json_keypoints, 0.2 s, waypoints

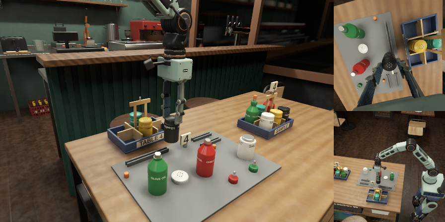R 577 11 155, 0 0 -100, -3 100 0, 48. Base. Camera 181 -465 416, 57 73 -37, 79 -61 2
{"arm": {"points": [577.6, 11.2, 275.1, 578.2, -22.8, 155.0, 576.0, 45.4, 155.1]}, "base": [0.0, 0.0, 0.000]}

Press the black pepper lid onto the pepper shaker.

{"arm": {"points": [592.3, 53.6, 286.0, 592.8, 25.5, 166.0, 590.9, 82.1, 166.1]}, "base": [0.1, 0.0, 0.000]}
